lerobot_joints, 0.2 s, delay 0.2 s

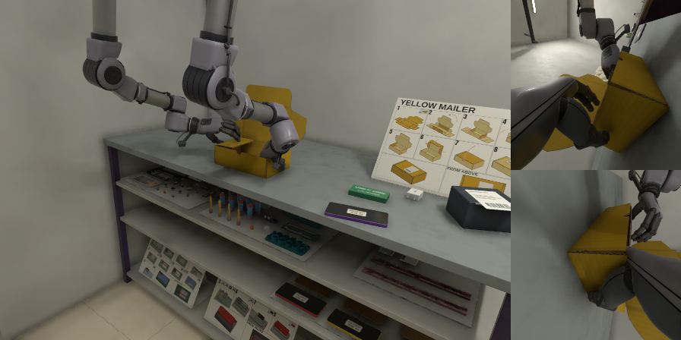R joints -13 -8 87 45 -43 -133, 404 -113 19, 70 -6 -71, 5 100 -3, 7, tips 13 35 124, 21 56 123, 5 57 124, -12 57 122, -30 57 109. L joints -10 7 81 101 -56 -141, 397 103 72, 68 -40 -61, -3 82 -57, 50, tips 15 -15 124, 24 -82 125, 5 -78 125, -14 -78 122, -35 -79 110. Torso joints 647. Base. Camera -542 -696 406, 76 55 -34, 60 -80 3
{"right_j1.pos": -12.7, "right_j2.pos": -8.1, "right_j3.pos": 87.4, "right_j4.pos": 45.0, "right_j5.pos": -43.2, "right_j6.pos": -133.1, "right_grip.pos": 7, "right_thumb_x.pos": 13.3, "right_thumb_y.pos": 35.0, "right_thumb_z.pos": 123.6, "right_index_x.pos": 21.3, "right_index_y.pos": 56.0, "right_index_z.pos": 122.7, "right_middle_x.pos": 5.0, "right_middle_y.pos": 56.9, "right_middle_z.pos": 124.3, "right_ring_x.pos": -11.6, "right_ring_y.pos": 56.9, "right_ring_z.pos": 121.7, "right_little_x.pos": -30.1, "right_little_y.pos": 56.6, "right_little_z.pos": 109.1, "left_j1.pos": -10.1, "left_j2.pos": 7.3, "left_j3.pos": 80.7, "left_j4.pos": 101.1, "left_j5.pos": -55.7, "left_j6.pos": -141.4, "left_grip.pos": 52, "left_thumb_x.pos": 15.2, "left_thumb_y.pos": -15.4, "left_thumb_z.pos": 124.3, "left_index_x.pos": 23.7, "left_index_y.pos": -81.9, "left_index_z.pos": 125.4, "left_middle_x.pos": 5.0, "left_middle_y.pos": -78.2, "left_middle_z.pos": 125.3, "left_ring_x.pos": -13.6, "left_ring_y.pos": -78.3, "left_ring_z.pos": 121.5, "left_little_x.pos": -34.7, "left_little_y.pos": -78.5, "left_little_z.pos": 109.7, "t1.pos": 646.5, "forward.pos": 0.0, "left.pos": 0.0, "turn_left.pos": 0.0}

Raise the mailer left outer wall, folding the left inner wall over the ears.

{"right_j1.pos": -12.5, "right_j2.pos": -6.6, "right_j3.pos": 84.5, "right_j4.pos": 51.4, "right_j5.pos": -41.1, "right_j6.pos": -140.0, "right_grip.pos": 0, "right_thumb_x.pos": 15.5, "right_thumb_y.pos": 46.0, "right_thumb_z.pos": 120.4, "right_index_x.pos": 21.4, "right_index_y.pos": 56.0, "right_index_z.pos": 123.0, "right_middle_x.pos": 5.0, "right_middle_y.pos": 55.5, "right_middle_z.pos": 123.7, "right_ring_x.pos": -11.7, "right_ring_y.pos": 56.2, "right_ring_z.pos": 121.4, "right_little_x.pos": -29.7, "right_little_y.pos": 55.4, "right_little_z.pos": 109.0, "left_j1.pos": -13.5, "left_j2.pos": -0.8, "left_j3.pos": 90.6, "left_j4.pos": 70.6, "left_j5.pos": -50.4, "left_j6.pos": -131.9, "left_grip.pos": 52, "left_thumb_x.pos": 15.3, "left_thumb_y.pos": -15.3, "left_thumb_z.pos": 124.3, "left_index_x.pos": 24.0, "left_index_y.pos": -82.3, "left_index_z.pos": 125.6, "left_middle_x.pos": 5.0, "left_middle_y.pos": -77.8, "left_middle_z.pos": 125.3, "left_ring_x.pos": -13.9, "left_ring_y.pos": -77.5, "left_ring_z.pos": 121.6, "left_little_x.pos": -34.3, "left_little_y.pos": -78.5, "left_little_z.pos": 109.7, "t1.pos": 645.3, "forward.pos": 0.0, "left.pos": 0.0, "turn_left.pos": 0.0}
